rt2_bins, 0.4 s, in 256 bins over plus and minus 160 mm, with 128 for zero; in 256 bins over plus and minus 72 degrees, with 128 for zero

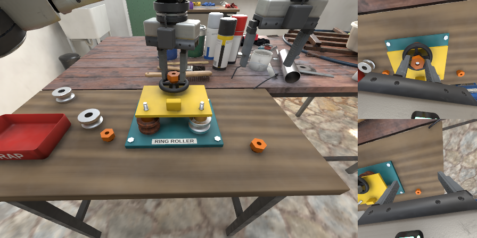R 485 -217 957, 0 0 -100, 2 -100 0, 101. L 482 13 922, 0 0 -100, -31 -95 0, 39. Base. Head 0 43. Camera 123 0 1099, 73 0 -68, 0 -100 0

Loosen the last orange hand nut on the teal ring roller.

0 128 128 128 128 128 128 20 128 128 128 128 128 127 255 128 128 128 128 128
